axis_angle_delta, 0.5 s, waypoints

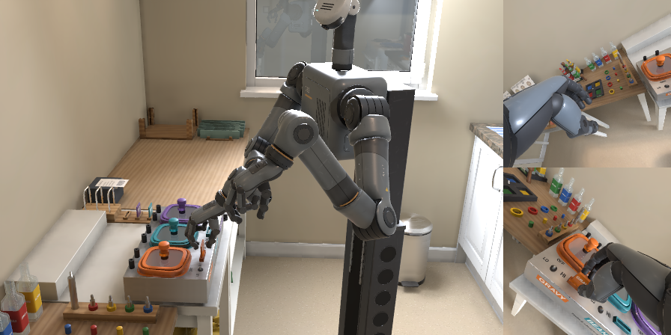R 507 110 993, 6 -1 -100, 98 -17 6, 20, tips 17 28 124, 25 66 124, 6 65 125, -13 41 65. L 455 436 1239, 0 -1 -100, -100 -1 0, 36, tips 17 -20 124, 26 -73 124, 6 -73 124, -13 -40 67. Base. Camera 734 1464 1767, -25 -90 -36, -96 26 1

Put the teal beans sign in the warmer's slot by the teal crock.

right position: 0.6 -1.7 2.5; gripper: 2.0; thumb: 0.0 0.0 -0.1; index: 0.0 0.0 0.0; middle: 0.0 0.0 0.0; ring: 0.0 -0.1 0.2
left position: -0.1 0.0 0.1; gripper: 3.7; thumb: 0.0 0.0 0.0; index: 0.0 0.0 0.0; middle: 0.0 -0.1 0.0; ring: 0.0 0.0 0.0
base: 0.0 0.0 0.0
